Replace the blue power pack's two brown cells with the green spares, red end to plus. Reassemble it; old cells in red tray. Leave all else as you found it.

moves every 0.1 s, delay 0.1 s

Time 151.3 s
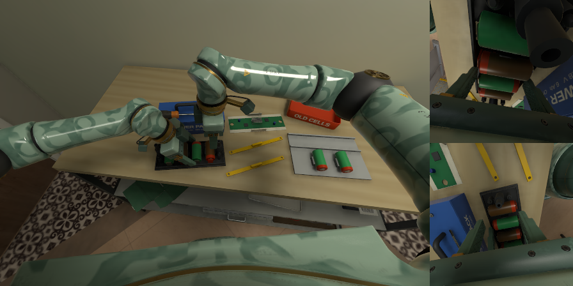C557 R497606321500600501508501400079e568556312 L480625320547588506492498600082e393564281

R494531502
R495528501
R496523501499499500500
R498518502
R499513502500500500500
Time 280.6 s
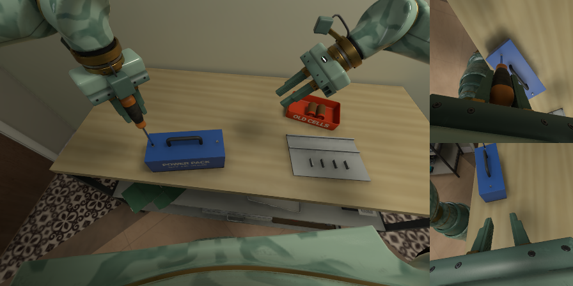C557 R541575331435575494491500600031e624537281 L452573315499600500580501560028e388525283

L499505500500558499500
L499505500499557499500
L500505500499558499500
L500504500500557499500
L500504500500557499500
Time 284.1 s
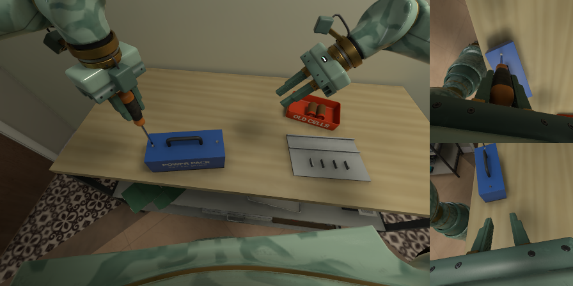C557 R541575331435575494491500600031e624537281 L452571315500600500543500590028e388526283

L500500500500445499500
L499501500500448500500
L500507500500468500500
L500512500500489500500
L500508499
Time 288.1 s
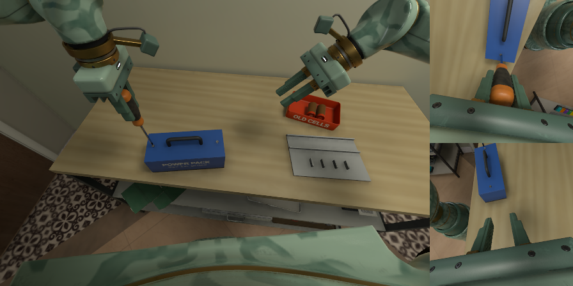C557 R541575331435575494491500600031e624537281 L451571315500600499513499401028e388514280

L501499499500444500500
L501499499500445500500
L502499499500445500500
L502500499500444500500
L501500500501444500500
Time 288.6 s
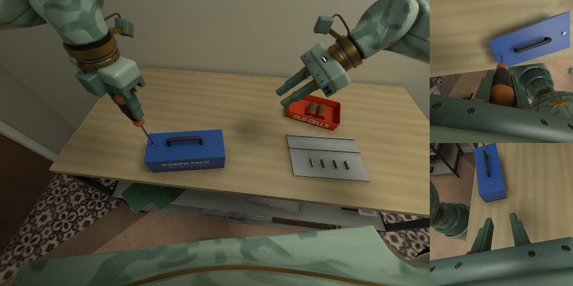C557 R541575331435575494491500600031e624537281 L452571315500600500593500464028e388518281

L501499500501444500500
L501499500500444500500
L501500500500445500500
L501500501500444500500
L501499501500444500500
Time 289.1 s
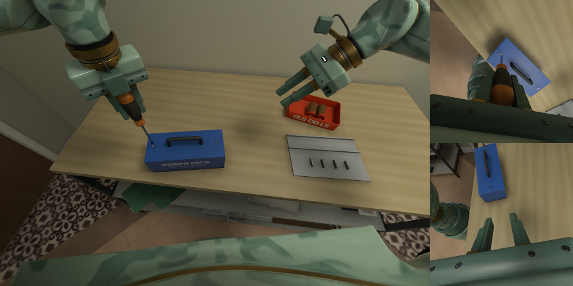C557 R541575331435575494491500600031e624537281 L453571315500600500576500565028e388523283

L500499500500444500500
L500499501500444500500
L500500501501444500500
L500501501501449500500
L500506500500469499500
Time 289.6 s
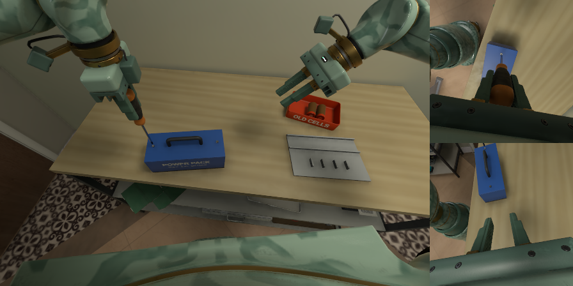C557 R541575331435575494491500600031e624537281 L453571316499600500479500598028e389529284

L500512499500489499500
L499509499500498500500
hold
L500504500
hold
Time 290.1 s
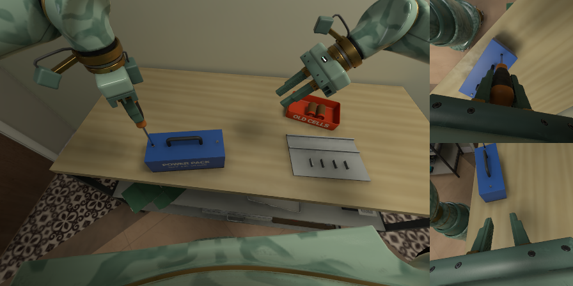C557 R541575331435575494491500600031e624537281 L452574316500600501453499588028e389533285

L500505500500505500500
L500505499500524500500
L500505499500545500500
L500505499500555500500
L500505499500558500500
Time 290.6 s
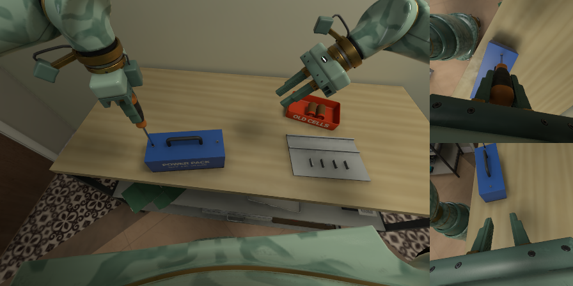C557 R541575331435575494491500600031e624537281 L453574316500600500496500600028e388529284

L500505499500557500500
L499505499500557500500
L499505499500558499500
L499505499500557499500
L499505500501557499500
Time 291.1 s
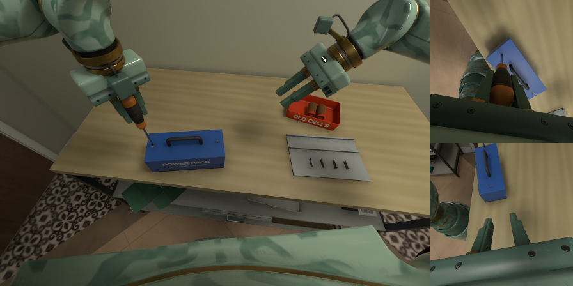C557 R541575331435575494491500600031e624537281 L452574315500600499580501560028e388524283

L499505500500558499500
L499505500500557499500
L499505500500557499500
L500505501500557498500
L500505501500557498500
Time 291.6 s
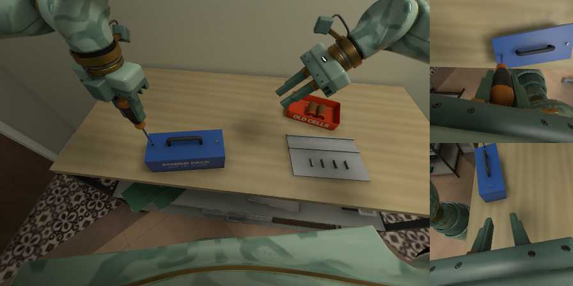C557 R541575331435575494491500600031e624537281 L452574315498600499591501458028e388519282

L500505501500558498500
L500505501499558498500
L500505501499557498500
L500505500499557498500
L501505500499557499500
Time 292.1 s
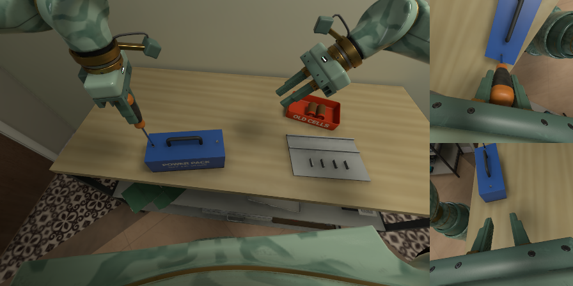C557 R541575331435575494491500600031e624537281 L451574315499600500497500400028e388514280

L501504501499558499500
L501504501499558499500
L501503500499553499500
L501497500499534499500
L500491499499509499500
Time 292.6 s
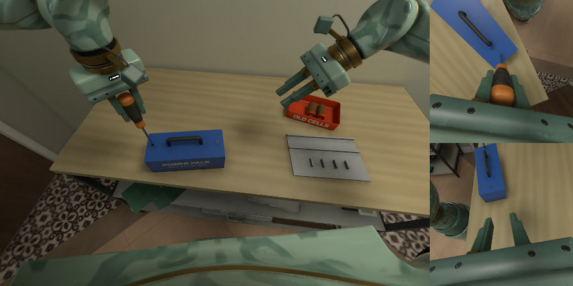C557 R541575331435575494491500600031e624537281 L451574316499600500414499449028e389511280

L500491499500479499500
L500496498501456500500
L500499498500446500500
L499500498500444499500
L499500498500444500500
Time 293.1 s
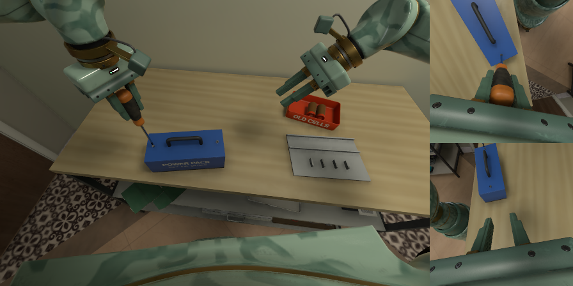C557 R541575331435575494491500600031e624537281 L451571315500600500451499413028e389512280

L500499498500445500500e498504500
L501499498501444500500
L501499499501444500500
L501500499500444500500
L502500499500443500500
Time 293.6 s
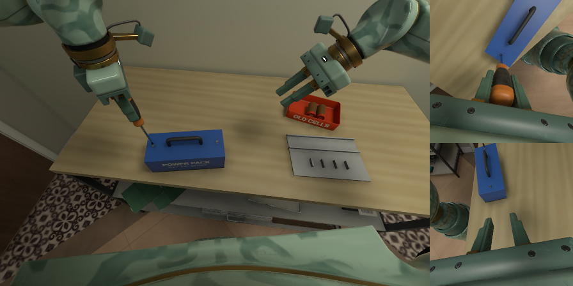C557 R541575331435575494491500600031e624537281 L451571315500600500561500421028e388516280

L502500499500444500500
L502499499500444500500
L501499499500443500500
L501499500500444500500
L501500500500445500500
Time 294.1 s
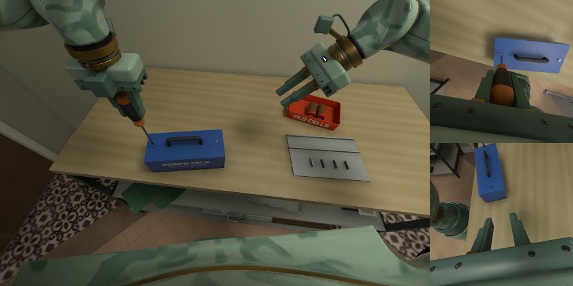C557 R541575331435575494491500600031e624537280 L452571315500600500600500506028e388519281

L501500500500444500500
L501500501501443500500
L501499501501444500500
L500499501500444500500
L500499501500445500500
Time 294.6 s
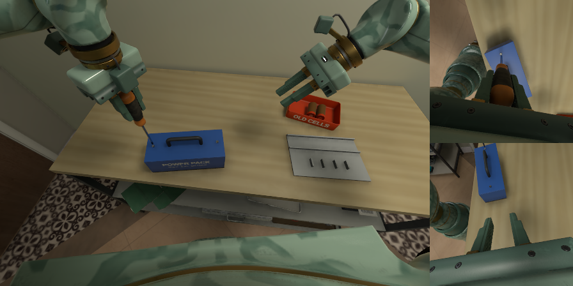C557 R541575331435575494491500600031e624537280 L453571315500600501542500591028e388525283

L500500501500444500500
L499501500500449499500
L499507500500468499500
L500512500500489500500
L500508499
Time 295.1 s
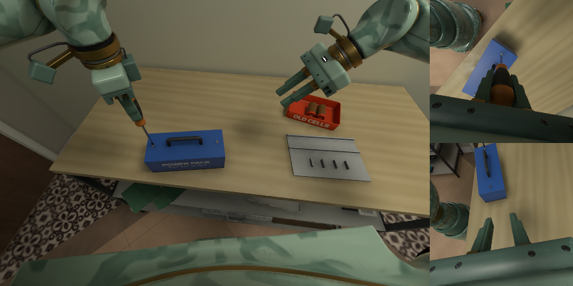C557 R541575331435575494491500600031e624537281 L452573316500600500454500589028e389531284

hold
L500505500
hold
L500505500500505500500
L501505499500526500500
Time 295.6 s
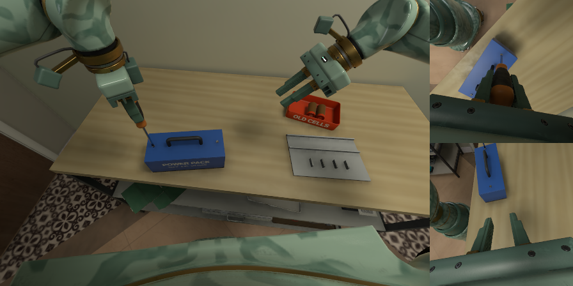C557 R541575331435575494491500600031e624537281 L452574316499600500453500588028e389531284

L501505498500548500500
L500505498500558499500
L500505499499560499500
L500505499499560500500
L500505499500560500500
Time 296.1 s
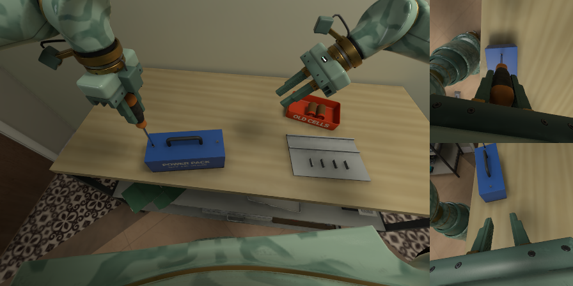C557 R541575331435575494491500600031e624537281 L453574315500600500531500595028e388527284

L499504499500560499500
L499504499500560499500
L499504499501561499500
L499504500501559499500
L499504500500552499500
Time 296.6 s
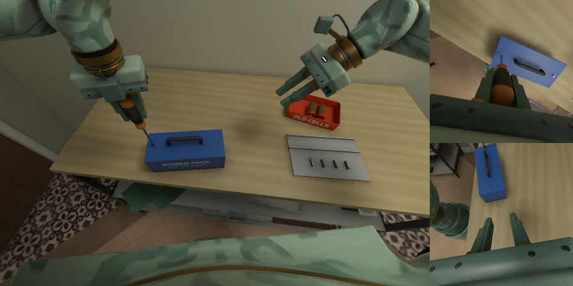C557 R541575331435575494491500600031e624537281 L452574315499600500599501513028e388521282

L500504501500546499500
L500504501500543498500
L500504500500542498500
L500504500500541498500
L500504500500541498500
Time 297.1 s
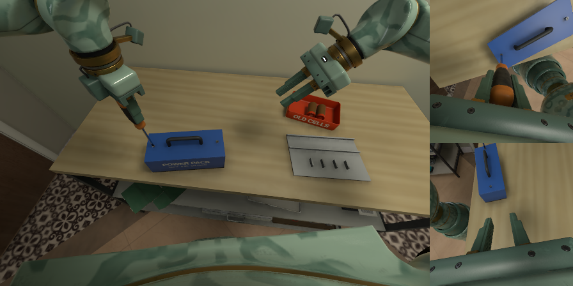C557 R541575331435575494491500600031e624537281 L451574315499600500574501432028e388517281

L500504501500542498500
L501504501499542498500
L501504501499541499500
L501504500500542499500
L500504500500542498500
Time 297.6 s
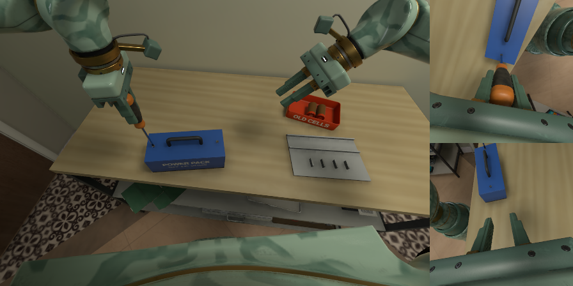C557 R541575331435575494491500600031e624537281 L451574315498600500506500400028e389514281

L500504500499541498500
L501504501499542499500
L501504500499541499500
L501504500499541499500
L501504500499539499500
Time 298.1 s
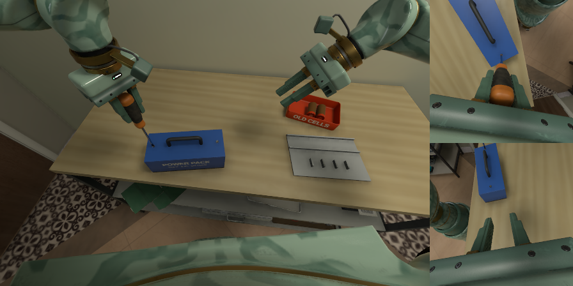C557 R541575331435575494491500600031e624537281 L451574316499600500435499424028e389512280

L501504500499524499500
Le500497499
L501504499500502499500
hold
L500503499
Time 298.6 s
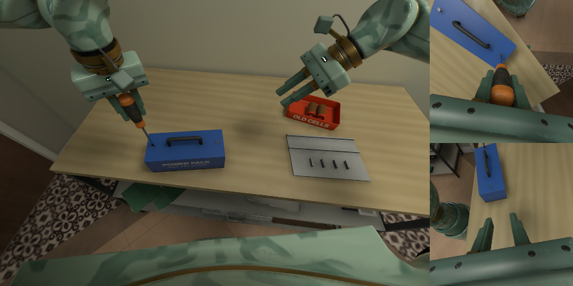C557 R541575331435575494491500600031e624537281 L451574316499600500412499452028e390510280

L500497500499496499500
L500491499499489499500
L500491498500475499500
L500496498500461500500
L500499498500452500500
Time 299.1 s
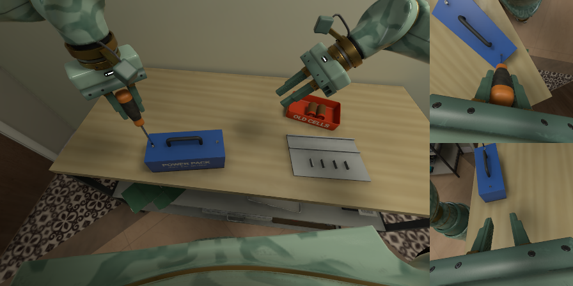C557 R541575331435575494491500600031e624537280 L451571316500600500424500436028e389509279

L500499499500447500500
L500499498500445500500
L500500498501444500500
L500500498501444500500
L501499499500444500500
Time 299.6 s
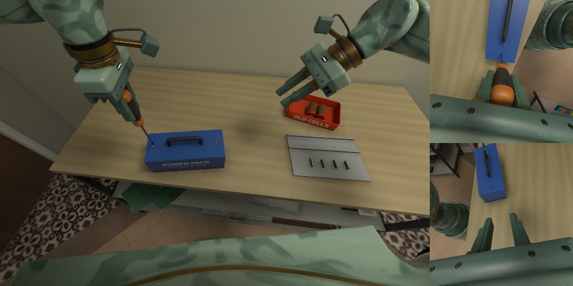C557 R541575331435575494491500600031e624537281 L451571315500600500524500403028e388513280

L501499499500444500500
L502499499500444500500
L501500498500445500500
L501500499501445500500
L501500500500444500500
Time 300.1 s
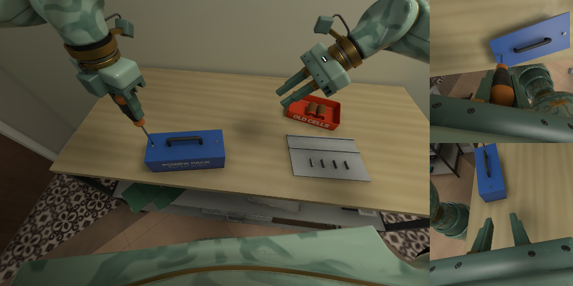C557 R541575331435575494491500600031e624537281 L452571315500600500597500474028e388517281

L502499500500445500500
L502499500500445500500
L501500500500445500500
L500500500500444500500
L500499501500444500500
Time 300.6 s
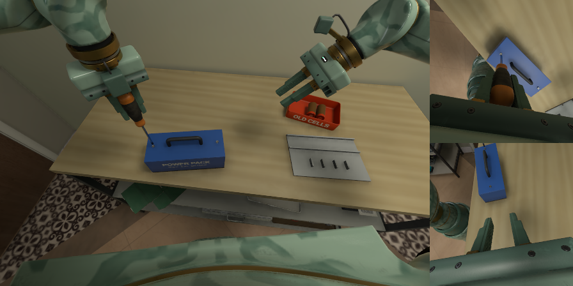C557 R541575331435575494491500600031e624537281 L453571315500600500569500572028e388522282

L500499501500445500500
L500500501501445500500
L500499501501444500500
L500500500500448500500
L500507500500467500500
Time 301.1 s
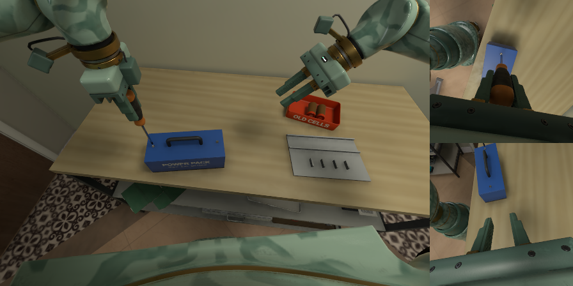C557 R541575331435575494491500600031e624537281 L453571316500600501481499598028e388526283

L500512500500489500500
L500508500
L500504499
hold
hold
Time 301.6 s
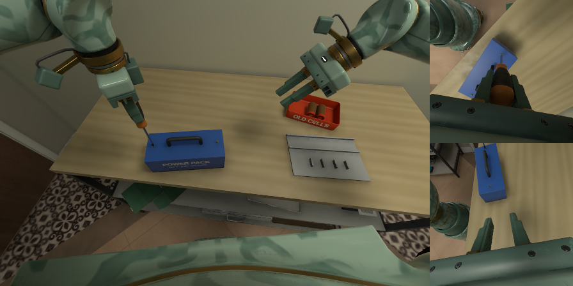C557 R541575331435575494491500600031e624537281 L453574316499600501453499588028e389530284

L500505499499518499500
L500505499499535499500
L500505499500542500500
L501505499500542500500
L500505499500542500500
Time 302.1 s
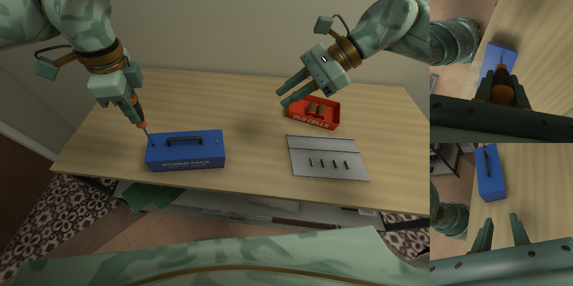C557 R541575331435575494491500600031e624537281 L453574316500600500492500600028e388527284

L500505499500543499500
L500505499500542499500
L500505499500541500500
L500505499500531500500
L500505500500521499500
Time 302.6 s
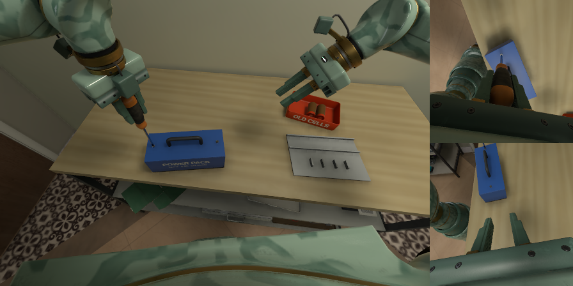C557 R541575331435575494491500600031e624537281 L453574315499600500567501574028e388523283

L500500501500492500500
hold
hold
hold
hold
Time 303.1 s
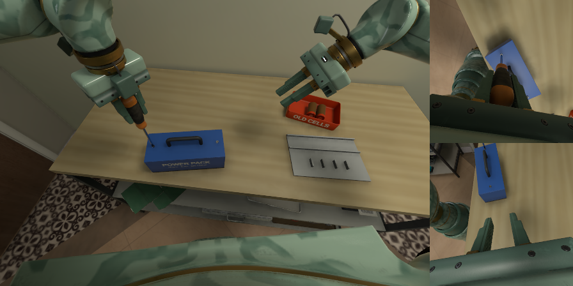C557 R541575331435575494491500600031e624537280 L453574315499600499564501577028e389523283

L500492500
L500482500
L504473499500497500500
L510470500500493500500
L527478502501483500500
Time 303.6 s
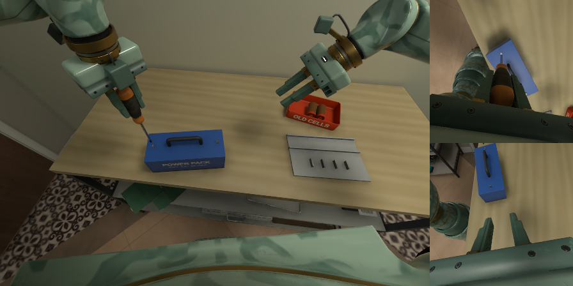C557 R541575331435575494491500600031e625537281 L453567315499600500563501578028e389519283

L543487504501472500500
L552495505500467500500
L554499505500466499500
L555500504501465499500
L553500504502465499500
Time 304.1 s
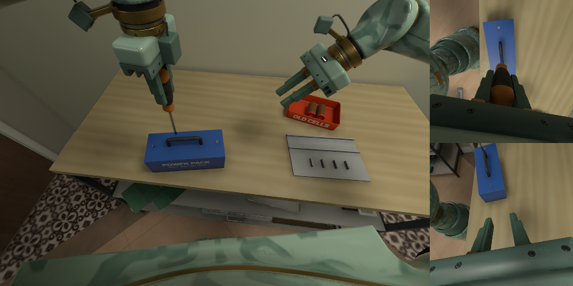C557 R541575331435575494491500600031e624537280 L476561318499600499518501598028e409517294

L550502504501467499500
L544503504501472499500
L531507503501480499500
L516510502501489499500
L506507500500496500500
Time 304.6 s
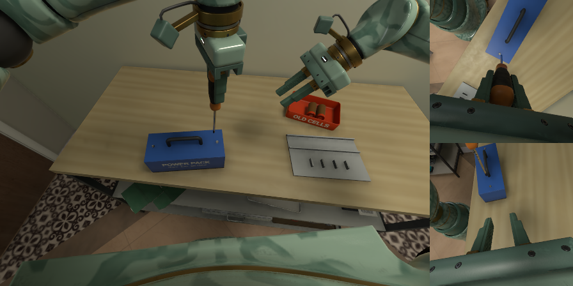C557 R541575331435575494491500600031e624537281 L501562320499600500463499593028e432520301

L501503500500499500500
hold
hold
L498507498
L497516498
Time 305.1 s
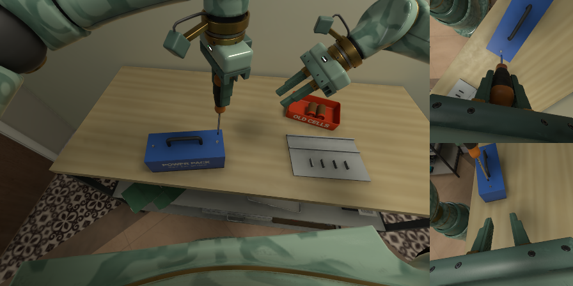C557 R541575331435575494491500600031e624537281 L502565320500600501460499592028e433523302

L498517499
L499514499
L500511499
L500510499
L499506500
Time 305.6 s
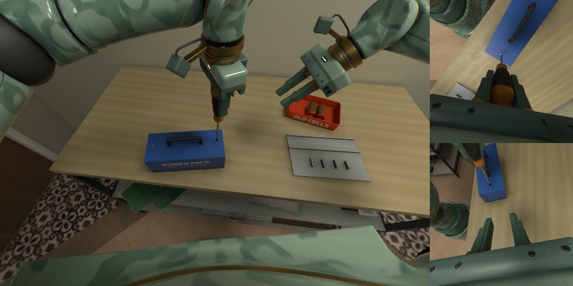C557 R541575331435575494491500600031e624537281 L502573320500600500460500592028e432528302

hold
hold
hold
L500507500500523500500
L500507499500546501500
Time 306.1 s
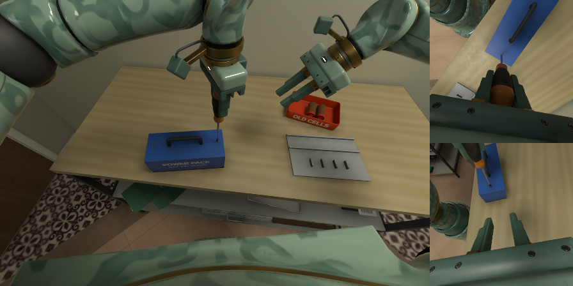C557 R541575331435575494491500600031e624537281 L502573320500600500464500593028e432527302

L500507499500554501500
L499507499500555501500
L499507499500556500500
L499507499500555500500
L499507499501554500500
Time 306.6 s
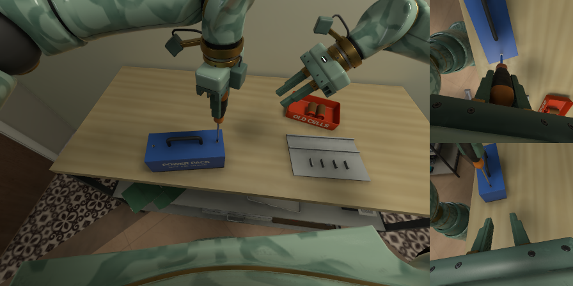C557 R541575331435575494491500600031e624537281 L502573319501600500552500585028e431522302

L499507499501555500500e497497499
L499507500500555500500e498497499
L499507501500556500500e497497499
L499507501500555500500
L499507501500555500500
